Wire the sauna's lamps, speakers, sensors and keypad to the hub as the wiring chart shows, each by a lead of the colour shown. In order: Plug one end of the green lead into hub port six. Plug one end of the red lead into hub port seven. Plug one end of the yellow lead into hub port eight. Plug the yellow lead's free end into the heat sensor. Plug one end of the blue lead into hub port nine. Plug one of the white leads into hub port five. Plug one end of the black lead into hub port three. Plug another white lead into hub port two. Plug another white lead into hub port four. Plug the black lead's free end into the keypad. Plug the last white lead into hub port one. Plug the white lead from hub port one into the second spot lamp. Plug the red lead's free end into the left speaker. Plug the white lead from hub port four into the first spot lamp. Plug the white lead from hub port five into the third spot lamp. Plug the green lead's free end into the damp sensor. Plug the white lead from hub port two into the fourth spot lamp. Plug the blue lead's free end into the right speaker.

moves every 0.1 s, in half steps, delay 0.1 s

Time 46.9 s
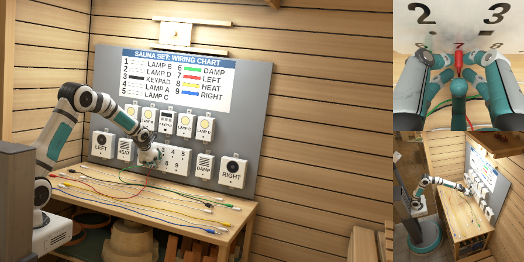C510 R461628716525574562533554423025t500476647i524492647m510513646r513483593l484495646e398541596

hold
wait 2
R493474467502502499500
R487450435504506499500
R497448416510512499500
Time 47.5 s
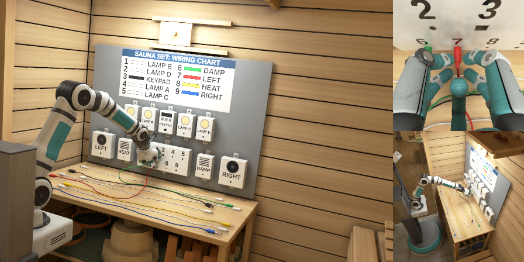C510 R459622707527572564530556423025t500476647i524492647m510513647r513483593l484495646e394537589

R516466411514520501500
R537486411517526501500
R550500413515530503500
R554506418514532501500
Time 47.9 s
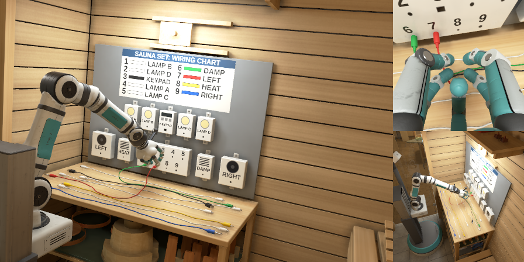C510 R468619688539565565514566426025t500476647i524492647m510513647r513483593l484495646e389532576

R550508426512530498500
R534508447507522499500
R521506469504514499500
R514504480502508499500
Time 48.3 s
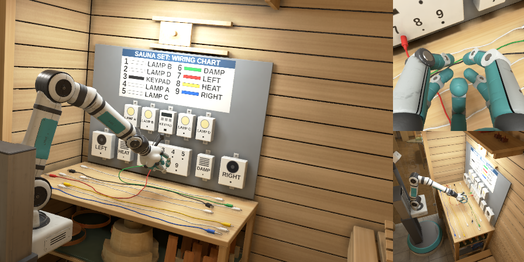C510 R475620679549561562504570428025t500476647i524492647m510513647r513483593l484495646e387531572

R513504481502508499500
R511504482502508499500
R511504482502506499500
R513502481502508499500
